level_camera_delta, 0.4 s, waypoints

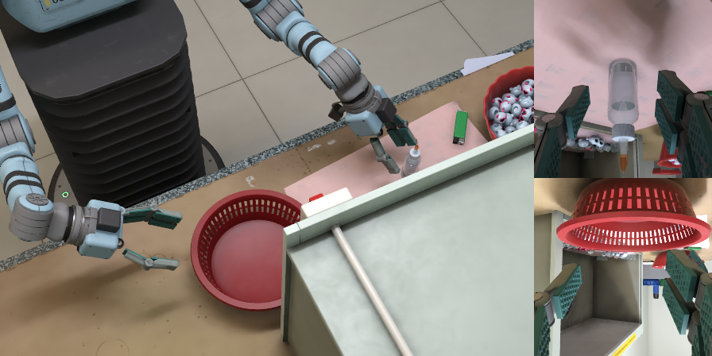R -174 1170 577, 89 46 4, -4 0 100, 72. L 246 1242 804, 54 81 -24, 41 0 91, 58. Camera 1304, 0 86 52, 100 1 0

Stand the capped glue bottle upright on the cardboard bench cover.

R500500500 L450444522501500501500
